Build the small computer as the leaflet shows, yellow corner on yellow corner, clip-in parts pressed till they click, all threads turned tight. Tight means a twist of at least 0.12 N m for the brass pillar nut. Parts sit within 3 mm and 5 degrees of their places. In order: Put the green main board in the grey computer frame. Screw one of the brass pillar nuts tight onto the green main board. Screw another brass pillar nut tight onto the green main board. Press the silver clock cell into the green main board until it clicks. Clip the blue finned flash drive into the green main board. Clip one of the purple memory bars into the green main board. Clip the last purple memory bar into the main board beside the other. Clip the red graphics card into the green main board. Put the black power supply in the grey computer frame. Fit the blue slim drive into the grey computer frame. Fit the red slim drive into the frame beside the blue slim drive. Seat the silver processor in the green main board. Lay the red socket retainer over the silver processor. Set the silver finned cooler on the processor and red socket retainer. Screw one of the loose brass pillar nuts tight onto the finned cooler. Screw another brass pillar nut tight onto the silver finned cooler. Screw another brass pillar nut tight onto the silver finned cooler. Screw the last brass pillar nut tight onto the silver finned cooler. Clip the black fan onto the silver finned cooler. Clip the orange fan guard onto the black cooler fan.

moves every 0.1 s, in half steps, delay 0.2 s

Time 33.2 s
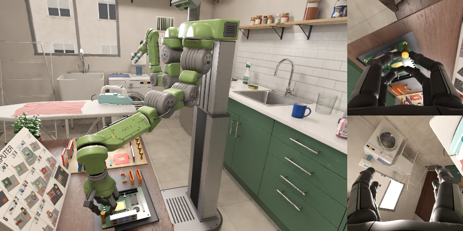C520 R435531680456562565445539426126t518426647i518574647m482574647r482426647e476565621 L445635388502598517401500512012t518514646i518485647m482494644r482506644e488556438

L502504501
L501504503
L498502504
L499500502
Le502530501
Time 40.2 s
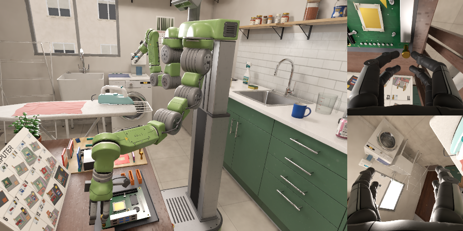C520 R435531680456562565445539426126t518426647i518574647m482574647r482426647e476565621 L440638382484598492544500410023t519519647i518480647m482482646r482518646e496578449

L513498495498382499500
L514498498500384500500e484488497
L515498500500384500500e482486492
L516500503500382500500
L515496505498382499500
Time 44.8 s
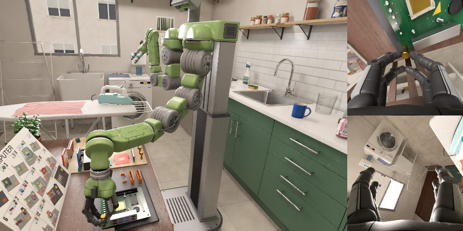C520 R435530680456562565445539426126t518426647i518574647m482574647r482426647e476565621 L443638380496598483595499470012t518515647i518486647m482494643r482506643e494577451

L491498515502616501500
L492498516502616501500
L496498518502618501500
L499498517501618503500
L503498517501618503500
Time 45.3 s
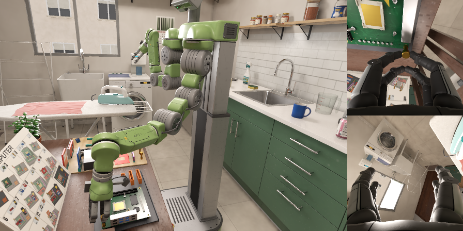C520 R435530680456562565445539426126t518426647i518574647m482574647r482426647e476565621 L440638383483599496522499402012t519515647i518487647m482494643r482506643e496578448

L506498516502616501500
L507498514500616500500
L509498513500616500500
L510498511502610501500
L507498508502572501500
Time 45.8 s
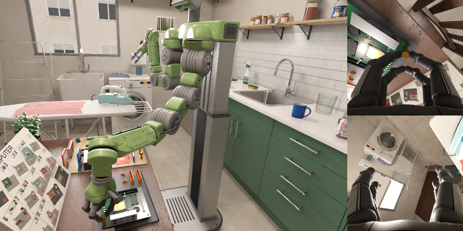C520 R435530680456562565445539426126t518426647i518574647m482574647r482426647e476565621 L441638387487598511434500425012t519514647i518486647m482494643r482506643e493575443

hold
hold
L501498503500500500500
hold
hold
L500498504500498500500t500492497i500510497m500504499r500496499
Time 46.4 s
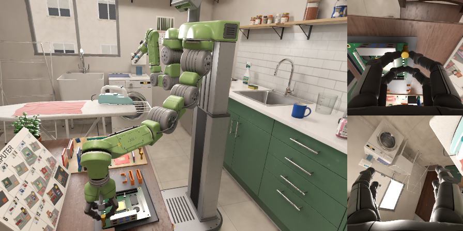C520 R435530680456562565445539426126t518426647i518574647m482574647r482426647e476565621 L443638388494598517405500469012t519514647i518485647m482494643r482506643e491573440

L498498504500488500500t500497499i500504499m500501500r500499500
L494498499500450500500t500501500i500499500m500499500r500501500
L490498498500408500500t500502500
L492498494499386502500t500502500i500499500m500498500r500502500
L493498490499382502500t500503500i500498500m500497500r500503500
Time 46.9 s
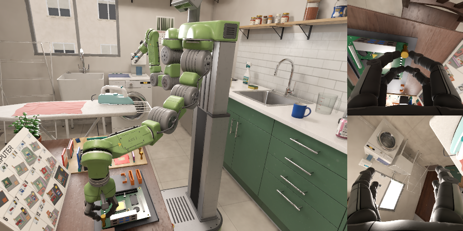C520 R435530680456562565445539426126t518426647i518574647m482574647r482426647e476565621 L441638387489598514420500440016t519515647i518483648m482493644r482507644e492574442

L497498488500384500500t500504500i500496500m500496500r500504500
L498500486500384500500
L502500486500382500500
L504500486500382500500i500500499m500496501r500504501
L506498487500384500500m500494502r500506502
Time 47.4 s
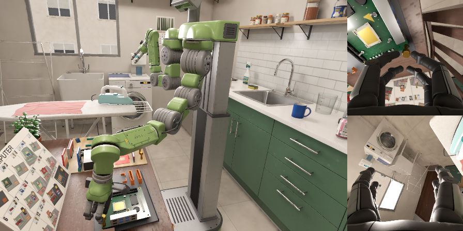C520 R435531680456562565445539426126t518426647i518574647m482574647r482426647e476565621 L440638384482598497513500401024t519520647i518480647m482489644r482511644e496577448

L509498491500384500500m500494502r500506502
L511498490500382500500t499499500m500495502r500505502
L514500493500382500500
L513498495498384499500
L516498499500384500500
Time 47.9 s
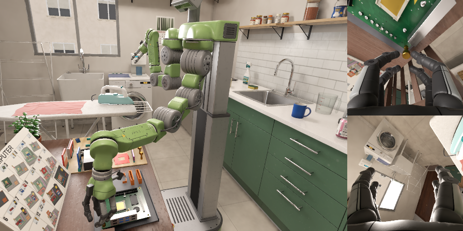C520 R435531680456562565445539426126t518426647i518574647m482574647r482426647e476565621 L442638381492598485588500452023t519519647i518481647m482482646r482518646e495576451

L517500501500382500500m500499500e479480488
L515500505500382500500e477478483
L514498507500382500500e476474480
L513498510500382500500
L510498511500384500500
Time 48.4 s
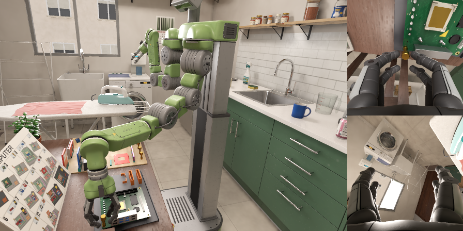C520 R435531680456562565445539426126t518426647i518574647m482574647r482426647e476565621 L446638381511598486580499561022t518519647i518481646m482481646r482519646e490570448

L509498513500384500500
L507498514500382500500e484470473
L501498516500382500500e489482475
Re499500497 L498498514500382500500e493492477
L496498514500382500500
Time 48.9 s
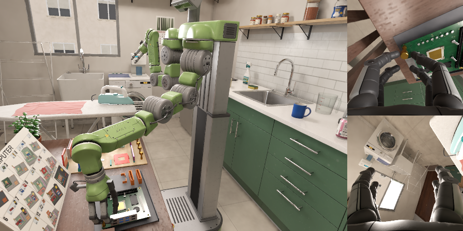C520 R435531680456562565445539426126t518426647i518574647m482574647r482426647e476565621 L448638385518598503487500599022t518519647i518481646m482481646r482519646e486562441

L494498513500382500500
L492496512500384500500
L491498509500384500500
L490498507500390500500
L494498504500430500500
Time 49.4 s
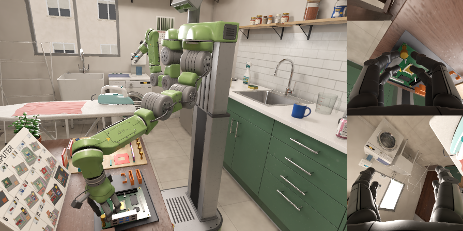C520 R435530680456562565445539426126t518426647i518574647m482574647r482426647e476565621 L446638388508598516412500548022t518519647i518480647m482481646r482519646e486558438

L497498501500472500500
hold
hold
hold
hold
